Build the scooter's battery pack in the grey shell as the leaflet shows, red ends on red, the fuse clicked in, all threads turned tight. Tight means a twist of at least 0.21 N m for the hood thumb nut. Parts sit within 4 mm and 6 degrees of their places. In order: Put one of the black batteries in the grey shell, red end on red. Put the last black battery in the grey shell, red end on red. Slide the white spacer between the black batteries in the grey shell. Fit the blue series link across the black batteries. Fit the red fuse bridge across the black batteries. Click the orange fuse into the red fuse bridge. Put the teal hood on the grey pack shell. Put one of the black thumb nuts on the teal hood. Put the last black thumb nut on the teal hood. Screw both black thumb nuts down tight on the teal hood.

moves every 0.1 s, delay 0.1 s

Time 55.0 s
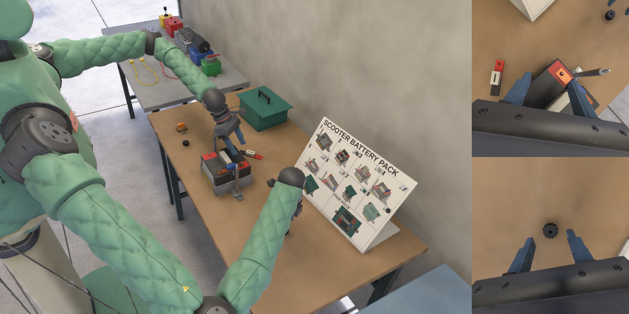C541 R546742439500600500562500579054e487680327 L507715512543588480458500409062e406652622

L509505527501470504500
L508505526501471504500
L508506526500472503500
L507507525500472503500
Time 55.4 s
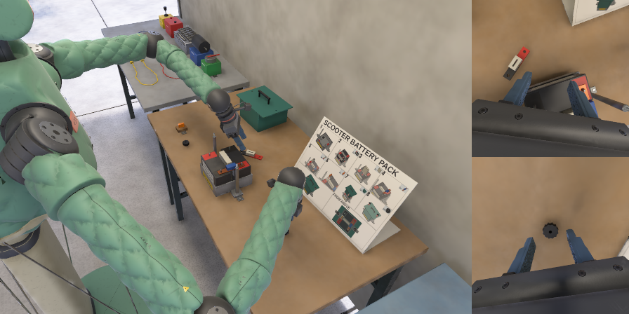C541 R546742439500600500562500579054e487680327 L511717522543590497494500400062e408655620

L506509524499471504500e511508490
L506511524499470504500
L507512523499471503500
L505514520499472503500
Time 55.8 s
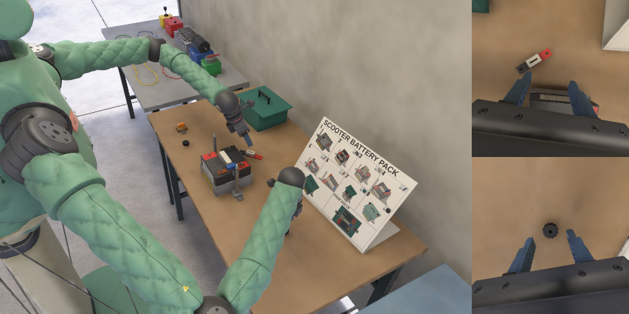C541 R546742439500600500562500579054e487680327 L515722533534593515541500409062e411658618

L504515519498471503500
L503517517498472502500
L502517514498473502500
L500518510498477502500
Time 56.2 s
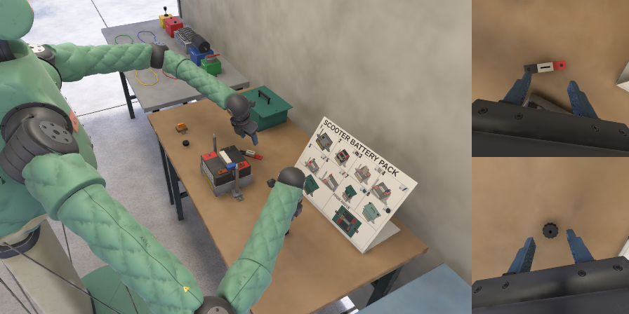C541 R546742439500600500562500579054e487680327 L518729541522594524574500433062e413665614

L500516507498482501500e507513489
L499517504499488500500e505511491
L499518503
L499514502500498500500
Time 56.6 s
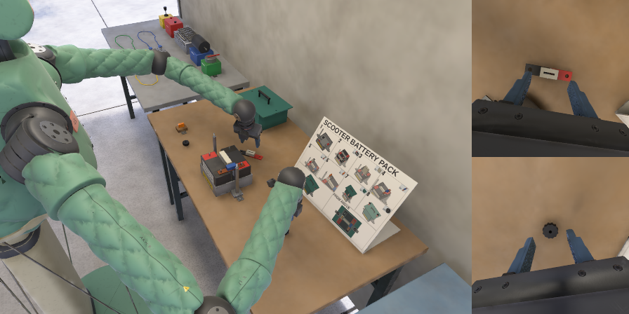C541 R546742439500600500562500579054e487680327 L518737544513596527590500456062e414670611

hold
hold
hold
L499499500
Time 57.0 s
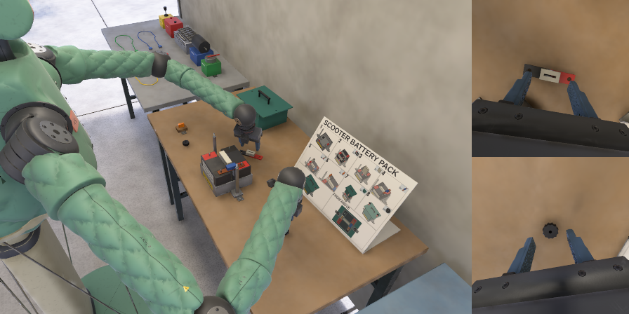C541 R546742439500600500562500579054e487680327 L519741545512596527591500458062e414672610

L499506501
L500513502500501499500
L500517503
L500517503
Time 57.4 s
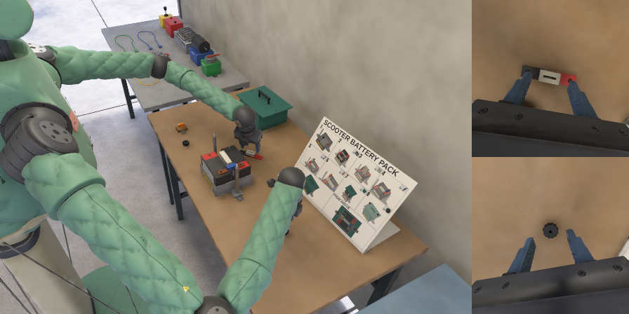C541 R546742439500600500562500579054e487680327 L519745545513595527590500457062e414674609

L499515502
L499511502
L499506502
hold
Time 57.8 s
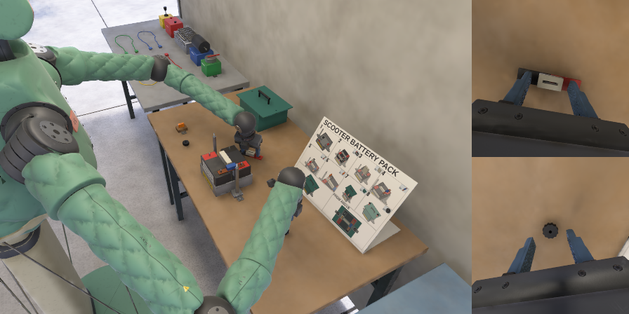C541 R546742439500600500562500579054e487680327 L519751546513595527590500457062e413677608

hold
L499498500499500500460
L499498500499500500460
L499499500500500500460
L499499500500500500460
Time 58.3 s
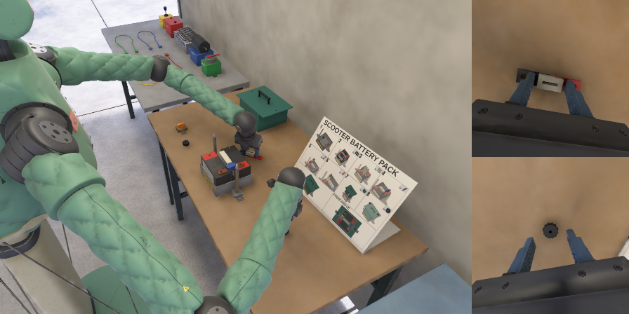C541 R546742439500600500562500579054e487680327 L519751546513596526590500457041e413677608

hold
L498499501
hold
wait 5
L499489500500502500500
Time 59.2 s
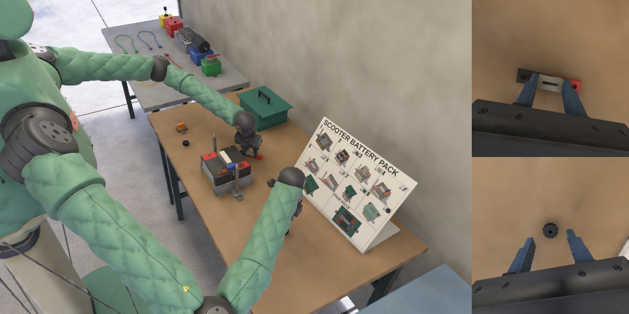C541 R546742439500600500562500579054e487680327 L519751546513596526590500457039e413677608

L499481500500505500500
L500477500500510500500
L499479499500516500500
L498477498500523500500e500482508
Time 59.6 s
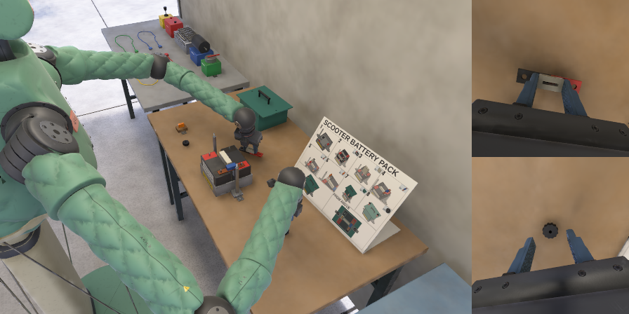C541 R546742439500600500562500579054e487680327 L520746546515596525587500450039e413674610

L498474498500527500500
L497471497500530500500
L496470495499531500500
L494471495499531500500
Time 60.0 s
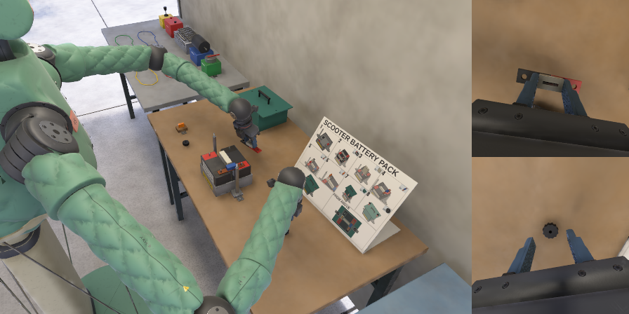C541 R546742439500600500562500579054e487680327 L519736545523596518562500422039e410665616

L492472493500531500500
L490473492500532500500e494480510
L488474490500532500500
L485477489499531500500
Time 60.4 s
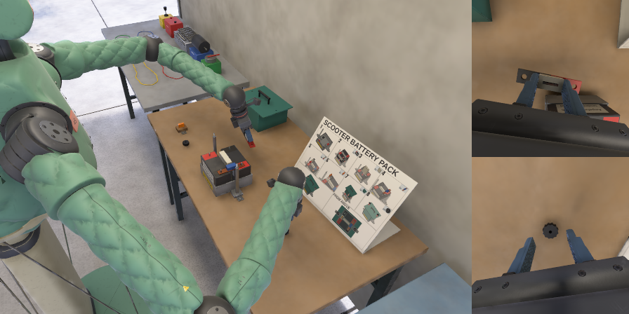C541 R546742439500600500562500579054e487680327 L517724542529596506521500402039e406657621

L482480486499530500500
L479484485500531500500
L476488484500532500500
L475493484500531500500
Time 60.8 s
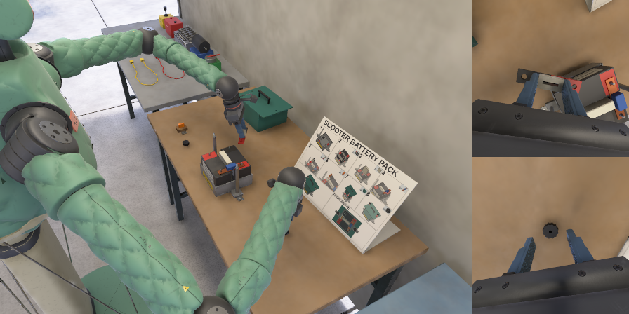C541 R546742439500600500562500579054e487680327 L510716536529596493476500403039e401651626

L474495483499531500500e496494503
L474497483500531501500e498496502
L474498483500531500500e498500501
L476500485500528500500e499503500
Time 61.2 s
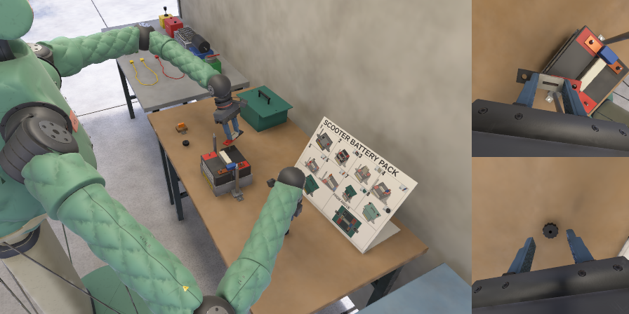C541 R546742439500600500562500579054e487680327 L499714530522596481436500423039e398648628

L479500488500524500500e501502499
L479502488500518501500e502502499
L479505488500512501500e502505498
L485510491500506500500e502509497
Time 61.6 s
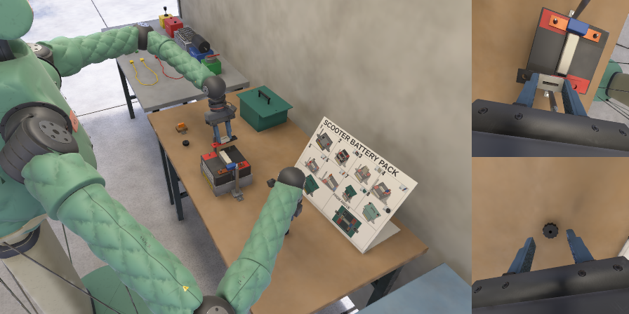C541 R546742439500600500562500579054e487680327 L490715524514596475413500451039e396649629

L491515495e502510497
L496512498
L498504500
hold
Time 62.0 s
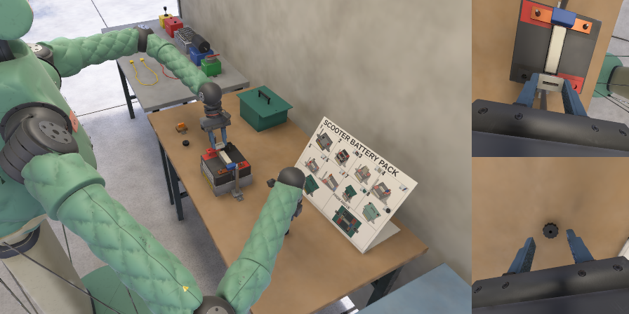C541 R546742439500600500562500579054e487680327 L486720521513596474410500455039e396651629

hold
hold
L499501501
L499503501
L499505501
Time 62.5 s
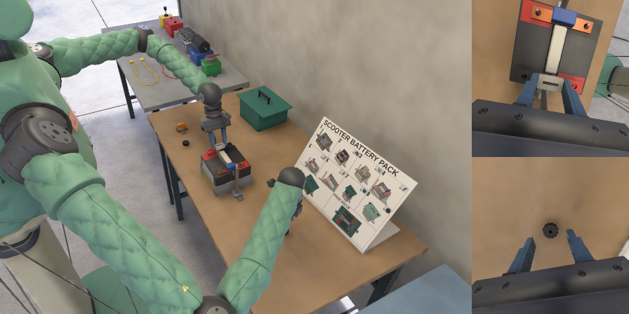C541 R546742439500600500562500579054e487680327 L486721521513596474411500455039e396651629

L499505500
L498504500
L498504500
L498504501
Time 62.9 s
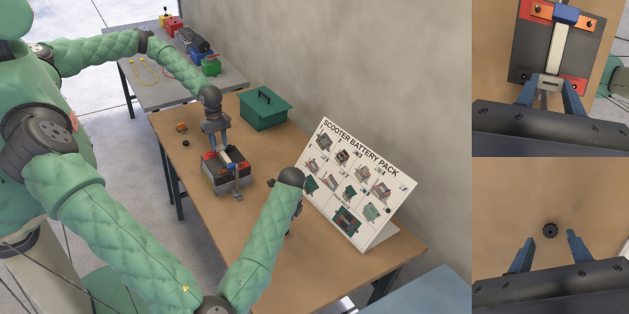C541 R546742439500600500562500579054e487680327 L486724521513596474411500455039e396653628

L498504500
L499505500
L499505500
L499505501
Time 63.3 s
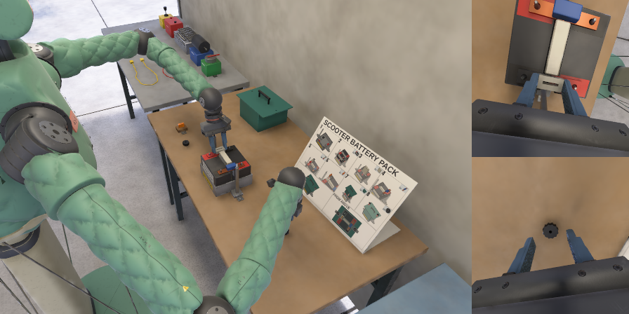C541 R546742439500600500562500579054e487680327 L486726521513596474411500455039e396654628

L498506501
L498507501
L499499501
hold
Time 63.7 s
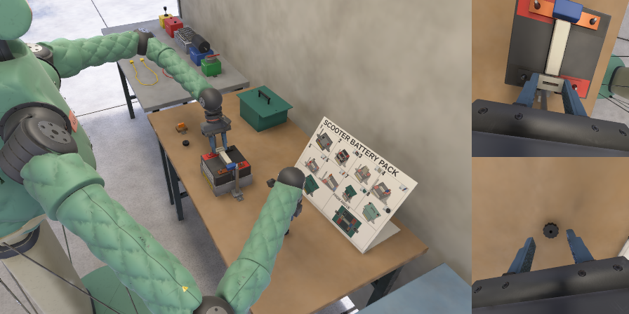C541 R546742439500600500562500579054e487680327 L486726521513596474411500455039e396654628

hold
hold
hold
L498499500
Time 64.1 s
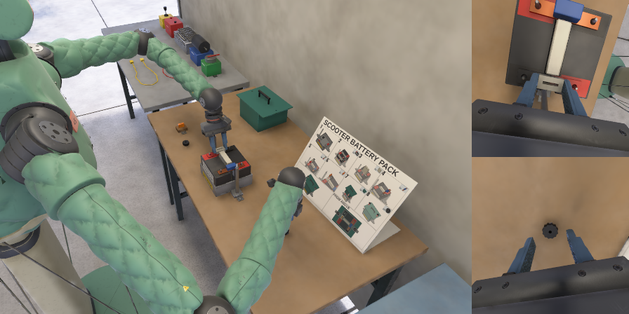C541 R546742439500600500562500579054e487680327 L486726521513596474411500455039e396654628

L498499500499500500511
hold
L498499501500500500500
hold
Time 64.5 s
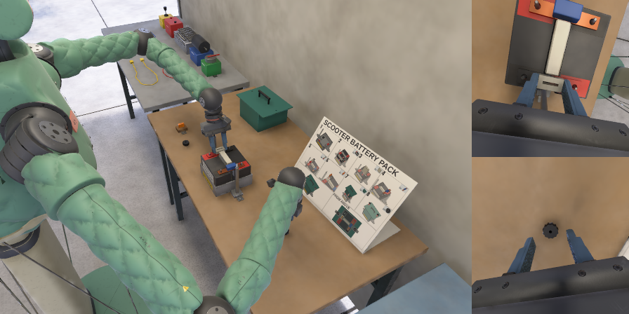C541 R546742439500600500562500579054e487680327 L486726521513596473411500455049e395655628

hold
hold
L499493500
L499483500
L498474501500498500486
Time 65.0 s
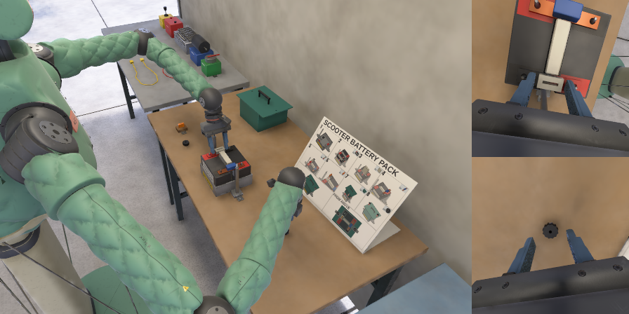C541 R546742439500600500562500579054e487680327 L486726521513596474411500455050e395654628

L496469503499496500500
L493467508499491499500
L488467515499485499500
L480472524498479498500e468489516
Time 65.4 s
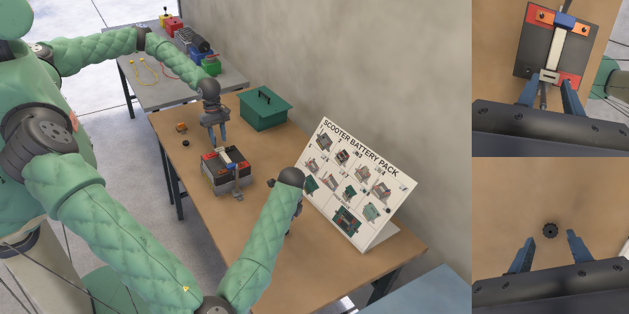C541 R546742439500600500562500579054e487680327 L486716522514595474413499451037e393649631

L472481535497476498500e454492519
L466491543498474498500e443495521
L463501546498473498500e439499518
L465508544498473497500
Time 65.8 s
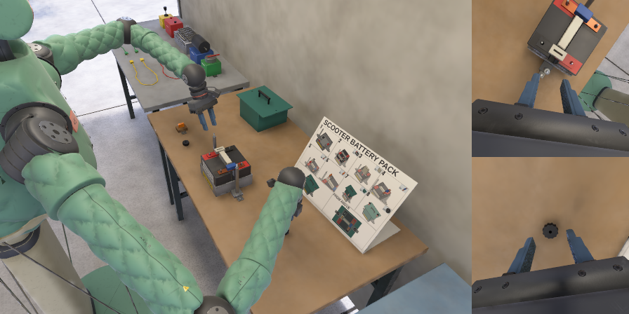C541 R546742439500600500562500579054e487680327 L475706536526594478436500423036e373645639

L466513544499473497500
L465516545499473497500
L466518544499473497500
L466519544500473497500e449502501
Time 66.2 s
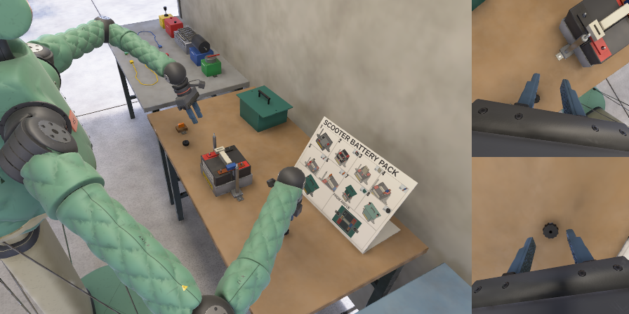C541 R546742439500600500562500578054e487680327 L461711555537592488470500405036e346647644

L465520544500472497500e451498500
L467520543501473497500e457499498
L467523543501473497500e461500496
L471522540501475497500
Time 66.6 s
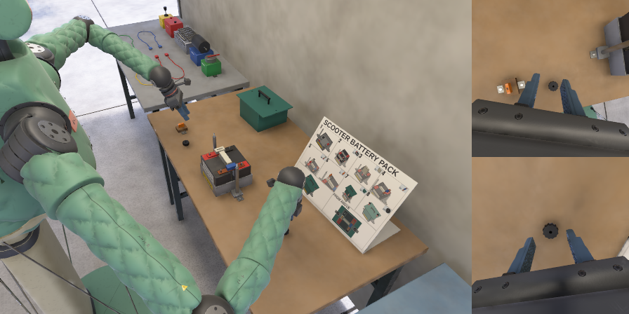C541 R545742439500600500562500579054e487680327 L447720574542591504510500400036e323646645

L474521535501478498500
L480519527501484498500
L484520523501489499500
L489519517501495500500
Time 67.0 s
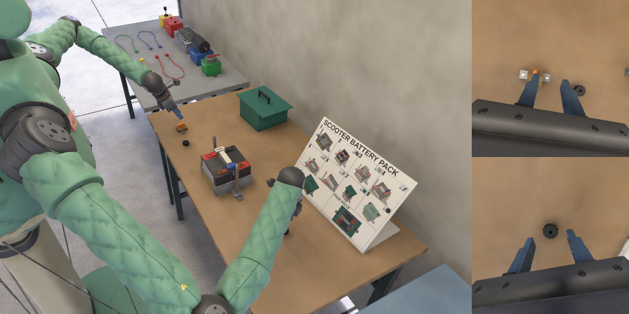C541 R545742439500600500562500579054e487680327 L438728588542589517538500408036e310646643

L494519512500498500500
L497514507
hold
hold
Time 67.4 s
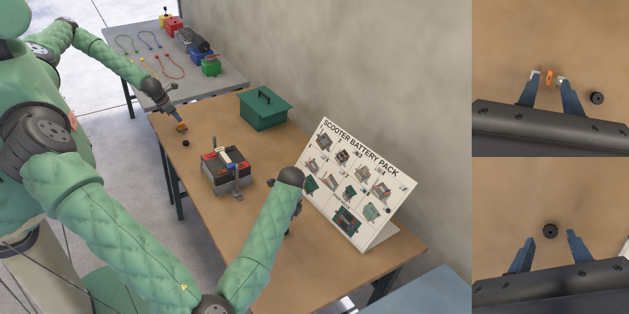C541 R546742440500600500562500579054e487680327 L434737595541589520545499411036e307647642

L499499499
L499499499
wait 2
L500499498
hold
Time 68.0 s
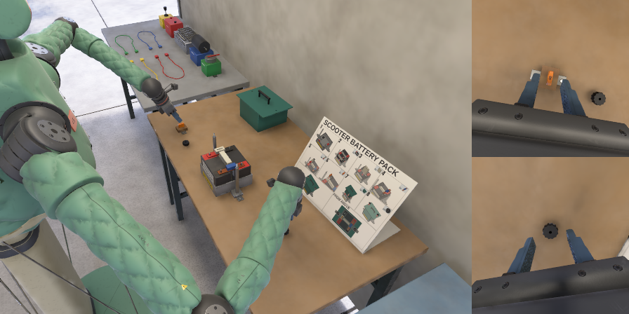C541 R546742440500600500562500579054e487680327 L434738595541589520545500411036e307647642

hold
hold
L501506500
L503513500501500500500
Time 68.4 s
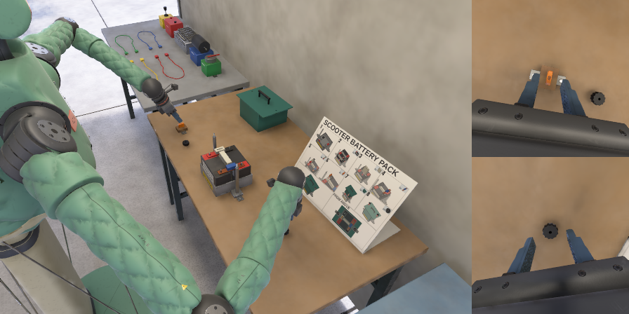C541 R546742440500600500562500579054e487680327 L434738595541589520545500411036e307647642

L504518501
L504518501e513508502
L503515501e513505502
L502511500e510506501
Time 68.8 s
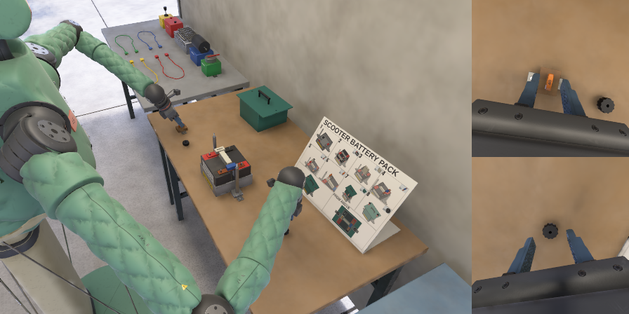C541 R546742440500600500562500579054e487680327 L436746596541589521545500411036e311650642

L500506500
hold
hold
L499498499500500500464
hold
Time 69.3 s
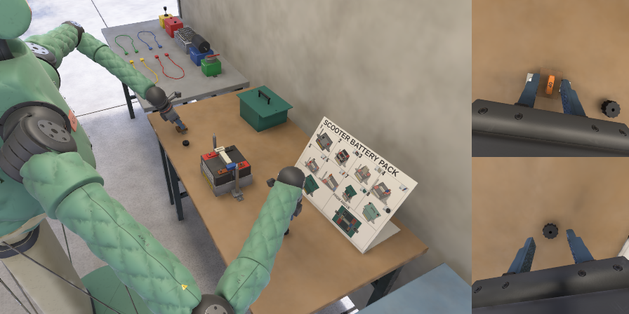C541 R545742440500600500562500579054e487680327 L436748596541589521545500411036e312651642

hold
hold
hold
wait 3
L500488499
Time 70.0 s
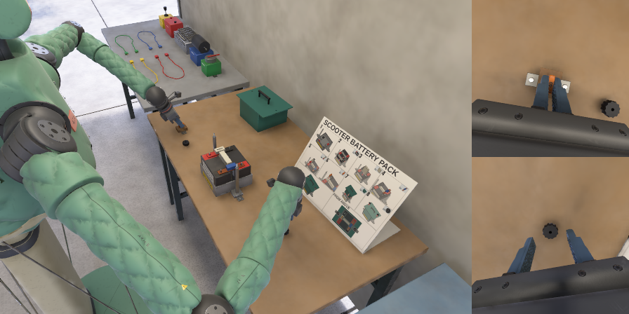C541 R546742440500600500562500579054e487680327 L436748596541589521545500411008e312651642

L501477498
L505469491
L510465483
L517465474
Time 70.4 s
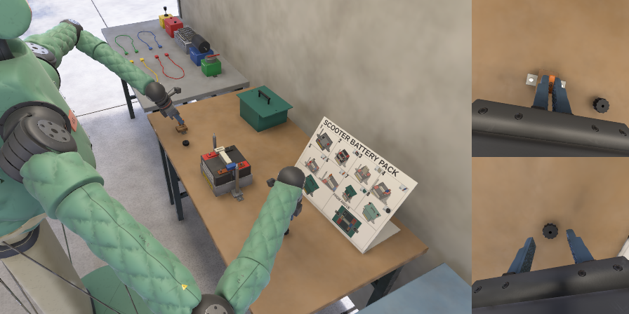C541 R546742440500600500562500579054e487680327 L437742595541589521545500411008e312649643

L523465467e538505505
L525468464e546507504
L526469462e551508502
L526472461e553510500
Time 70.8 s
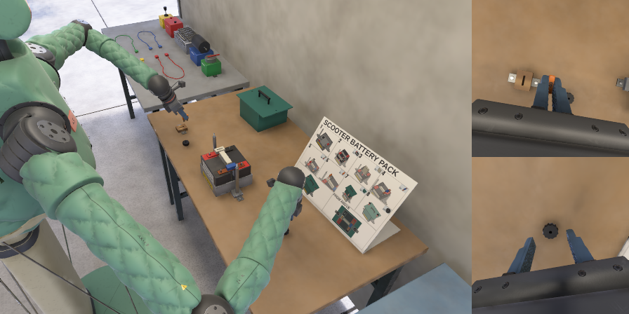C541 R546742439500600500562500579054e487680327 L446726582541589521545500411008e324651644

L526473459e557509498
L526474460e559509495
L527474461e560509492
L528475461e561506490
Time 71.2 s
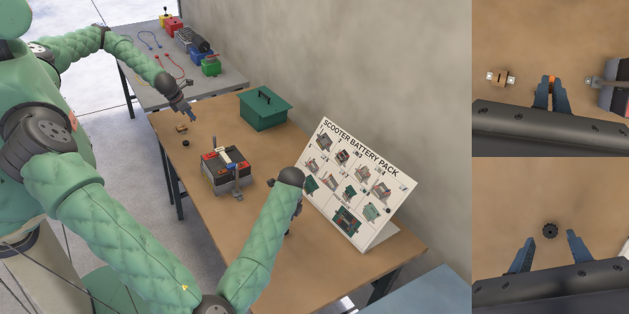C541 R546742439500600500562500579054e487680327 L456717567541589521545500411008e346654643

L527477460e561506487
L527479459e561503485
L527481458
L529483457
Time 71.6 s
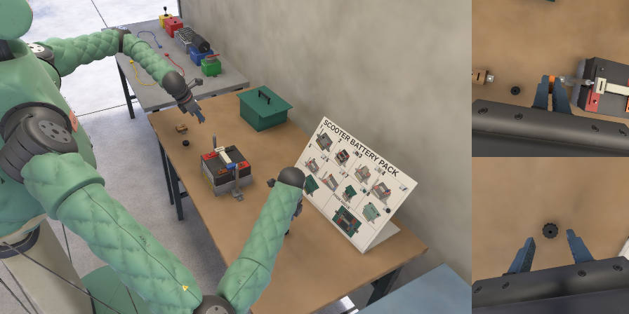C541 R546742439500600500562500579054e487680327 L469706548541589521545500411008e371656638

L529490457
L528500458500500499500e554510472
L525512463e546512472
L518523474
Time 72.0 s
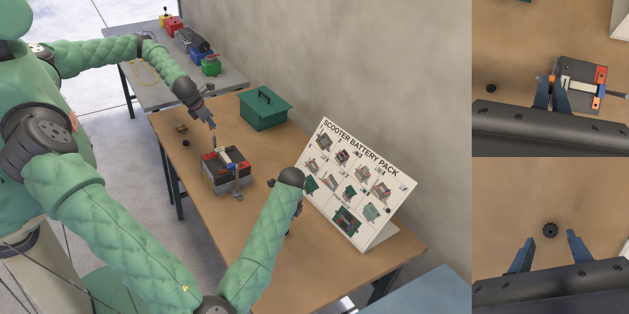C541 R546742439500600500562500579054e487680327 L482703530541589521545501411008e396659627

L509529485
L502528494
L499522498
L498512500
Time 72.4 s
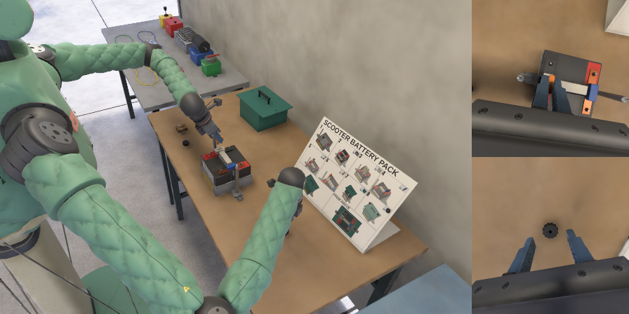C541 R546742439500600500562500579054e487680327 L487714522542588521545500411008e403666620

hold
hold
hold
hold
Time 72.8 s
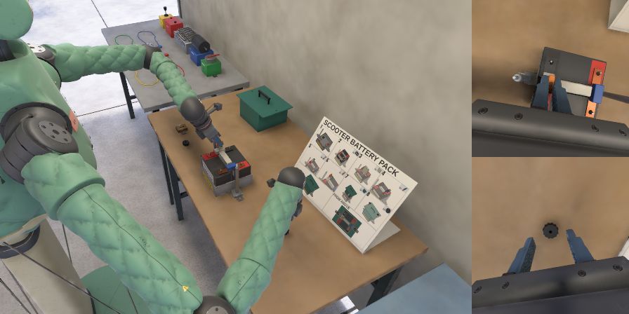C541 R546742439500600500562500579054e487680327 L487717521542588521545500411008e403668620

hold
L498499502
L498499503
L498498502
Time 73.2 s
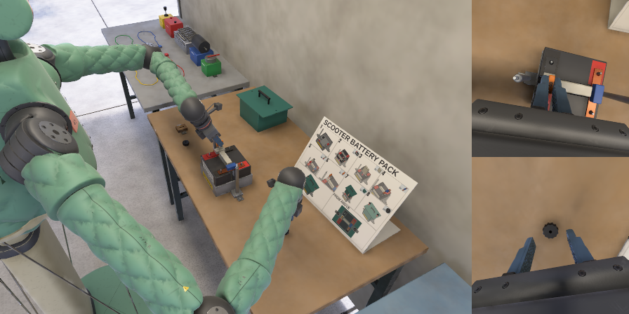C541 R546742439500600500562500579054e487680327 L487717522542588521545500411008e403668620

hold
hold
hold
L498500500
L498502500
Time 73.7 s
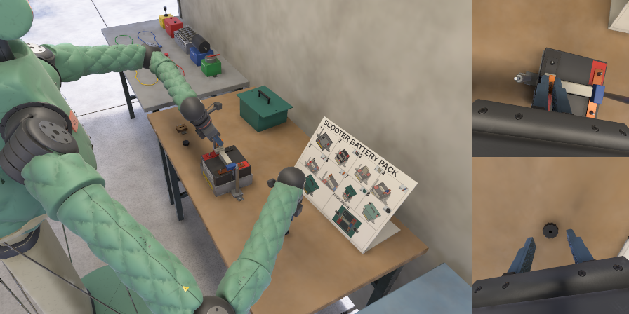C541 R546742439500600500562500579054e487680327 L487717522542588521545500411008e402668620

L498504500
L498504500
L498504501
L499502501
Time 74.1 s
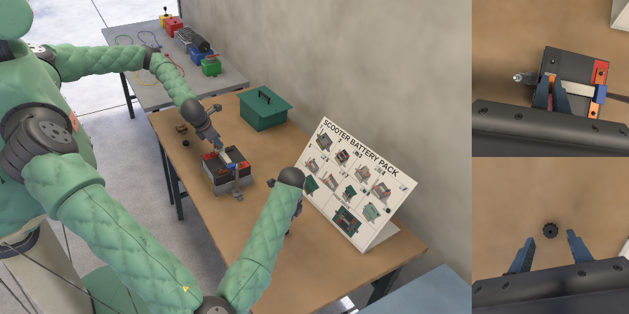C541 R546742439500600500562500579054e487680327 L487719522542588521545500411008e402669620

hold
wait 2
L498500500
L498503500
L499505500
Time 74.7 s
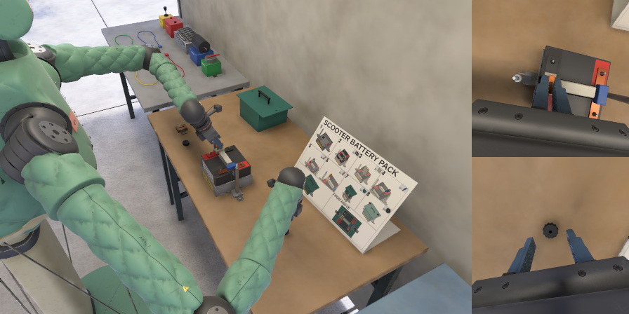C541 R546742439500600500562500579054e487680327 L487720522542588521545500411008e402669620

L499505501e501501499
L499506501e501501499
L499507501e501503498
L498509501e501505497
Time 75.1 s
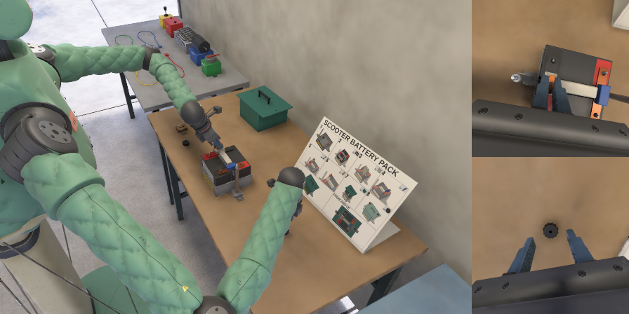C541 R546742439500600500562500579054e487680327 L487721522542588521545500411008e402669620

L498509501
L498510501
L498508501
L498506501
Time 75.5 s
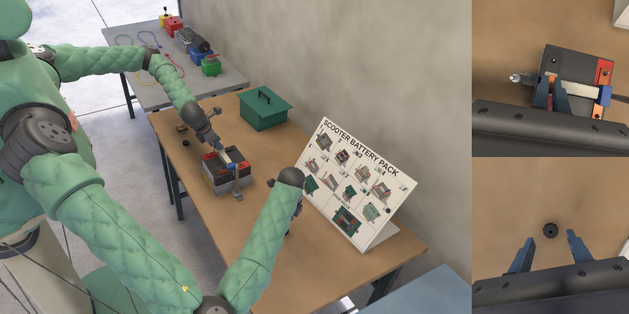C541 R546742439500600500562500579054e487680327 L487722522542588521545500411008e402670620

L498504501
L498501501
L498499501
hold
